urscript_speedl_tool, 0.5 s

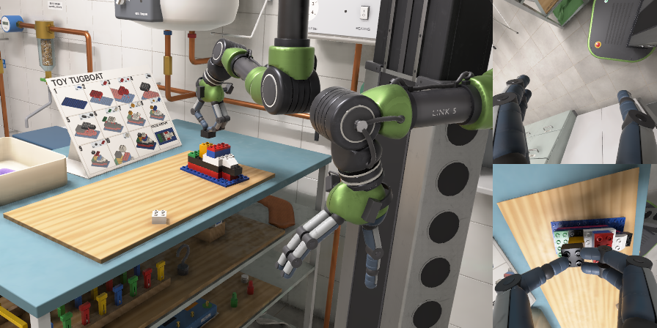R -89 392 1432, 0 100 0, 76 0 -65, 15, tips 0 -16 129, 12 15 130, -12 15 131. L 143 389 663, -27 96 -8, 92 28 27, 126, tips 0 75 145, 12 -74 147, -12 -74 147. Base. Camera 529, 2 32 95, 100 -5 0

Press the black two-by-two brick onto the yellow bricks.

speedl(in_tool([-0.004, 0.003, 0.006, 0.00, 0.00, 0.01]), a=5) # right
rq_move(255) # right
set_thumb([0.000, -0.005, 0.004]) # right
set_index([0.000, 0.004, 0.002]) # right
set_middle([0.000, 0.005, 0.003]) # right
speedl(in_tool([0.000, 0.000, 0.000, 0.00, 0.00, 0.00]), a=5) # left
rq_move(0) # left
set_thumb([0.000, 0.000, 0.000]) # left
set_index([0.000, 0.000, 0.000]) # left
set_middle([0.000, 0.000, 0.000]) # left
set_base([0.000, 0.000, 0.000])
